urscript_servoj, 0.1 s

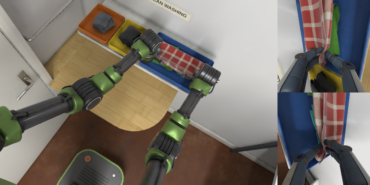R joints 2 40 71 1 -108 -8, 788 -234 396, 68 7 -73, 73 8 68, 0, tips 0 -10 146, 12 7 148, -12 8 148. L joints -17 48 58 0 -104 7, 792 12 397, 66 -11 -75, -73 13 -66, 0, tips 0 10 146, 12 -8 148, -12 -6 147. Torso joints 841. Base. Camera 205 -110 1284, 37 9 -93, 50 -86 11
servoj([0.0385, 0.7016, 1.2399, 0.0092, -1.8892, -0.1429]) # right
rq_move(255) # right
set_thumb([0.000, -0.010, 0.146]) # right
set_index([0.012, 0.007, 0.148]) # right
set_middle([-0.012, 0.008, 0.148]) # right
servoj([-0.3045, 0.8291, 1.0124, -0.0082, -1.8091, 0.1263]) # left
rq_move(255) # left
set_thumb([0.000, 0.010, 0.146]) # left
set_index([0.012, -0.008, 0.148]) # left
set_middle([-0.012, -0.006, 0.147]) # left
set_torso([0.841])
set_base([0.000, 0.000, 0.0000])

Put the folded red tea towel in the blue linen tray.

set_thumb([0.000, 0.011, 0.136]) # right
set_index([0.012, -0.009, 0.140]) # right
set_middle([-0.012, -0.008, 0.141]) # right
servoj([-0.3042, 0.8241, 1.0200, -0.0075, -1.8066, 0.1251]) # left
set_thumb([0.000, -0.008, 0.138]) # left
set_index([0.012, 0.007, 0.141]) # left
set_middle([-0.012, 0.007, 0.141]) # left
set_base([0.000, 0.000, -0.0003])
